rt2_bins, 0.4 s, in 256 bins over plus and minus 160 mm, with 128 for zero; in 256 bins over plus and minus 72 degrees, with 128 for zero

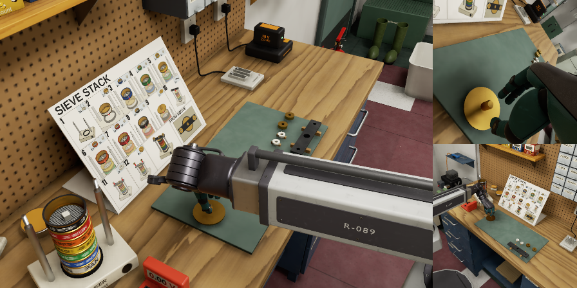R 573 16 68, -13 -5 -99, 37 -93 0, 32, tips 15 24 122, 24 71 123, 6 71 123, -9 31 78, -19 32 70. Base. Camera 166 541 794, 46 -62 -64, -80 -60 0

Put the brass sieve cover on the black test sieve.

0 136 124 112 127 129 119 168 128 128 128 128 128 128 128 128 128 129 128 129 128 128 128 128 128 128
